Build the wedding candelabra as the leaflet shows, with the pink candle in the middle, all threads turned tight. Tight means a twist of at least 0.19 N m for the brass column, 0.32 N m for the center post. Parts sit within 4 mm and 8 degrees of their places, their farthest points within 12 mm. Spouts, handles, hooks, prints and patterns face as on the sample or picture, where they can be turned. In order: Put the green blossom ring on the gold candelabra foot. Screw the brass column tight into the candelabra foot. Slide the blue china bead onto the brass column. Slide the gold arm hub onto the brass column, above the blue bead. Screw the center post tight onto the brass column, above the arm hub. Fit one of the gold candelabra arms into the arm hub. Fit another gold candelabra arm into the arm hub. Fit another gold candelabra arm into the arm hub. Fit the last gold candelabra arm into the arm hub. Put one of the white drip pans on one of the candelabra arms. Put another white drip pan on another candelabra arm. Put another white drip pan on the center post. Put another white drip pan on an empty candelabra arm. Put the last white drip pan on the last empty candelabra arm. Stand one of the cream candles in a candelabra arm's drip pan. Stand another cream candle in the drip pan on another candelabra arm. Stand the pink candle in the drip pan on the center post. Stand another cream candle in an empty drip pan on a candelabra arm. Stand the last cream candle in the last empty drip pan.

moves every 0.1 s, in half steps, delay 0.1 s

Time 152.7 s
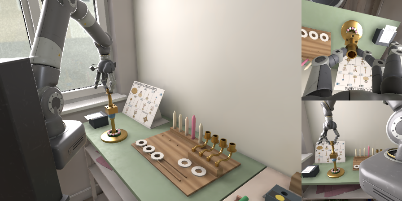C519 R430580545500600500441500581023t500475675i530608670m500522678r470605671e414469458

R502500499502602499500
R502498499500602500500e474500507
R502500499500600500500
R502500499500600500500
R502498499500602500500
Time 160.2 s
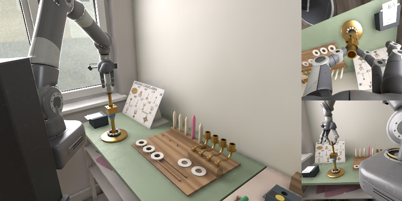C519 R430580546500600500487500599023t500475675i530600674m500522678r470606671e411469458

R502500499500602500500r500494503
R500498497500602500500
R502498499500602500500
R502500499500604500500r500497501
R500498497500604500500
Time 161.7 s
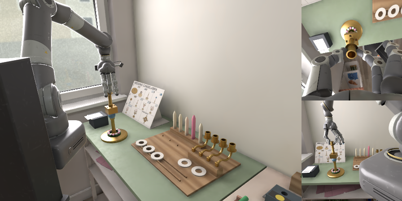C519 R431581545500600500523500403023t500475675i530594676m500521678r470595676e390473464

R500500500500608500500
R500498500499598498500
R500498500499558498500
R500498500502518499500
hold
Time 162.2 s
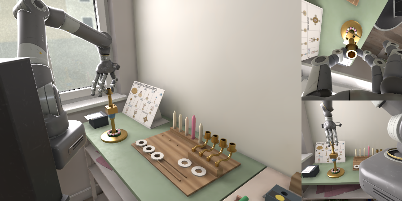C519 R430581546500600499440499420023t500475675i530594676m500522678r470595676e381478467

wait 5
Rt500509497m500485495
Rt500503499m500496499
Rt500499500m500501500
Rt500498500m500502500
Rt500497500m500503500
Rt500496500i500502499m500504500r500502499
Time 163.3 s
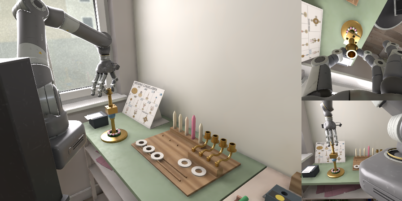C519 R430580546500600500439500421027t500473676i530594676m500524679r470595676e381477467

Rt500495500i500516492m500505499r500515492
R502500499t500497500i500519490r500517491
Ri500521487r500516490
Ri500515489m500501500r500515489
R500500500500490500500i500511492r500513490
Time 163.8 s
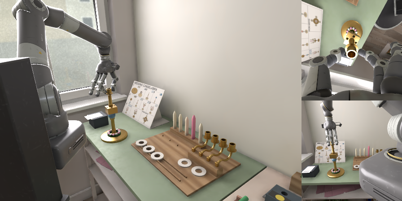C519 R431580545500600500439500421037t500469676i530613666m500529678r470611668e381477467

R500500500500450500500i500506495
R500498500500410500500r500505496
R500498500498396501500i500501499
R500500500498394501500
R500500500500394500500
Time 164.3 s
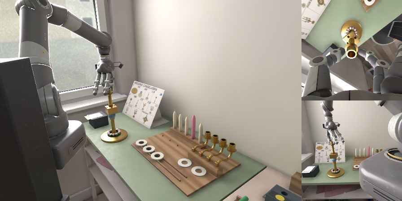C519 R431580545500600500492500400037t500469676i530624658m500529678r470624657e387474465

R500498500500392500500
R499500498500394500500
R500500500500394500500
R500500500498394501500
R500498500498394501500
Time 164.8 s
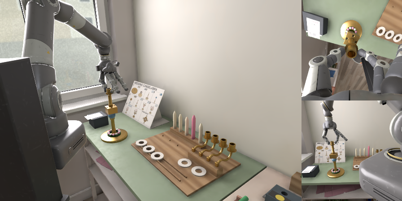C519 R430580545501600500581499442037t500469676i530624657m500529678r470625657e396471462

R500500500500394500500
R500500500501394502500
R500500500498394501500
R502500499498394501500
R500500500500396500500
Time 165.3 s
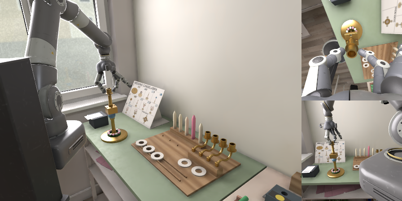C519 R431580545500600500592500539037t500469676i530624657m500529678r470625657e404470460

R500498500500398500500
R499500498498398501500
R500500500498398501500
R500500500500400500500
R500500500500400500500
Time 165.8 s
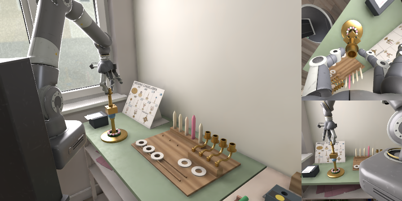C519 R430580545500600500517500599037t500469676i530624657m500529678r470625657e410469459

R500500500500398500500
R500500500500398500500
R502500499500398500500
R502500499498400501500
R500500500498400501500
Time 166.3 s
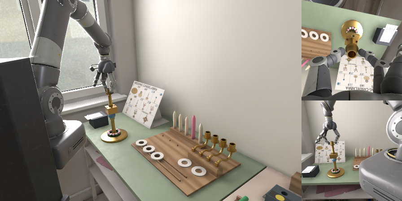C519 R431580545501600500428500569037t500469676i530624657m500529678r470625657e415469457

R501500502500398500500
R500500500500398500500
R500500500500398500500
R500500500500418500500
R500500500500460500500
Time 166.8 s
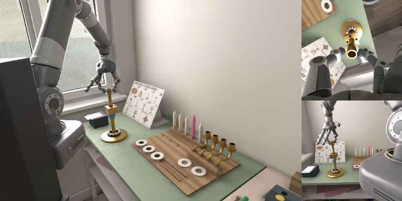C519 R431580545500600500402500478037t500469676i530624657m500529678r470625657e421469456

hold
hold
Rt500505500m500495500
hold
Rt500505500m500495500
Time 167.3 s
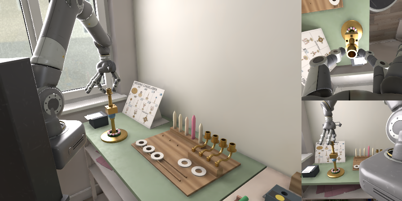C519 R431580545500600500408500461033t500471676i530624657m500527678r470625657e422469456

Rt500505500m500495500
Rt500505500m500495500
Rt500504499m500494498
Rt500515494i500495504m500477490r500495504
Rt500526488i500493506m500461480r500493506
R500500500500504500500t500530485i500492506m500455475r500492506
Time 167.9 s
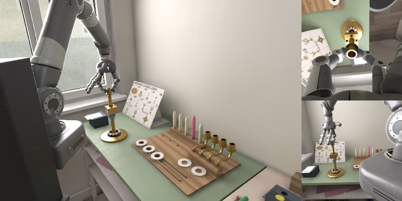C519 R431580545500600500408500462023t500476676i530622659m500522677r470622659e422469456

R500498500500510500500t500530486i500492506r500492506
R500502500500520500500i500492506r500492506
R500508500500530500500i500492505r500492505
R499512498500538500500i500492505r500492505
R500512500500546500500i500492505r500492505
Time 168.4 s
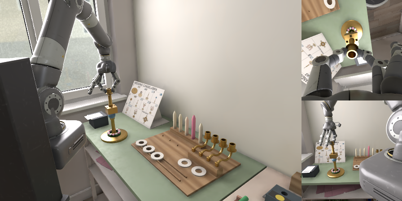C519 R431581545500600500402500479022t500477675i530609668m500522677r470609668e421469457

R500510500500554500500i500492505r500492505
R500512500500556500500i500492504r500492505
R499512498499544498500i500493504r500492504
R500510500497524500500i500494503
hold
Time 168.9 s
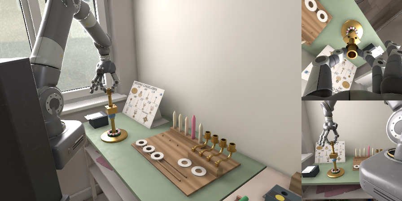C519 R431581545501600500402500522022t500477675i530598675m500522677r470597675e419469457

hold
R500512500500516500500
R500514500500530500500
R500512500500522500500
hold
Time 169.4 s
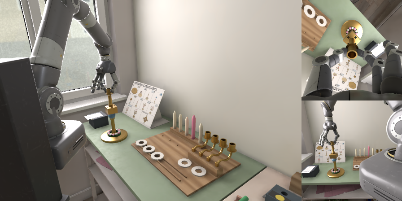C519 R431581545500600500406500535022t500477675i530595676m500522677r470596676e418469457

hold
R500514500499518498500
R500516500499530498500
R500514500498522501500
R500514500498510501500
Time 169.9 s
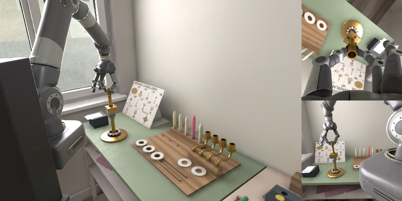C519 R431581545501600500411500547022t500477675i530595676m500522677r470596676e417469457

hold
hold
R500514500500518500500
R500514500500532500500
R500514500499524498500
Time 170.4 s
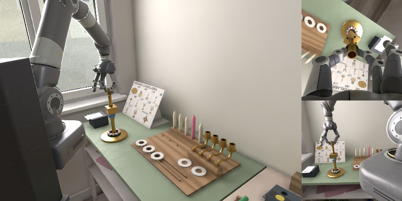C519 R431581545500600501416500554022t500477675i530595676m500522677r470596676e417469457

hold
R500514500498504501500
hold
hold
R500514500499520498500
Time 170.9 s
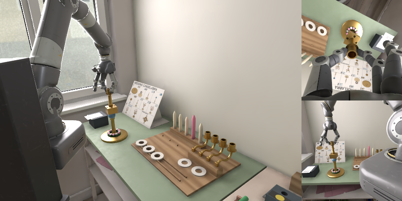C519 R431581545500600500420500559022t500477675i530595676m500522677r470596676e416469458

R500514500499532498500
R500514500498524501500
hold
hold
hold
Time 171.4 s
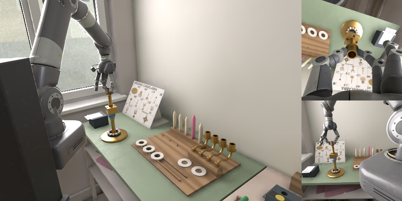C519 R431581545500600500428500570022t500477675i530595676m500522677r470596676e416469458

R500514500500520500500
R500514500500534500500
R500514500499526498500
hold
hold
